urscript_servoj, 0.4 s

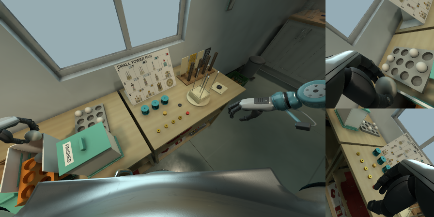R joints 2 104 -26 119 129 -31 -63, 340 -353 253, 3 2 -100, 51 86 3, 25, tips 15 27 125, 21 67 125, 5 67 125. L joints -15 36 52 115 60 -88 -21, 309 534 247, 1 0 -100, -100 4 -1, 34, tips 15 -21 124, 21 -71 126, 4 -70 125. Torso joints 409. Base. Head -3 55. Camera 110 -4 675, 57 -3 -82, -5 -100 0
servoj([0.0268, 1.8103, -0.4533, 2.0822, 2.2538, -0.5443, -1.0988]) # right
rq_move(188) # right
set_thumb([0.015, 0.027, 0.125]) # right
set_index([0.021, 0.067, 0.125]) # right
set_middle([0.005, 0.067, 0.125]) # right
servoj([-0.2596, 0.6369, 0.9057, 2.0015, 1.0500, -1.5430, -0.3660]) # left
rq_move(164) # left
set_thumb([0.015, -0.021, 0.124]) # left
set_index([0.021, -0.071, 0.126]) # left
set_middle([0.004, -0.070, 0.125]) # left
set_torso([0.409])
set_base([0.000, 0.000, 0.0000])
set_head([-0.0544, 0.9578])

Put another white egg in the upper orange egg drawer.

servoj([0.0249, 1.8100, -0.4510, 2.0817, 2.2522, -0.5450, -1.0972]) # right
rq_move(187) # right
set_thumb([0.015, 0.026, 0.124]) # right
servoj([-0.4101, 0.5151, 1.1235, 1.9599, 1.1100, -1.5309, -0.5483]) # left
rq_move(203) # left
set_thumb([0.016, -0.033, 0.122]) # left
set_index([0.020, -0.063, 0.124]) # left
set_middle([0.005, -0.067, 0.124]) # left
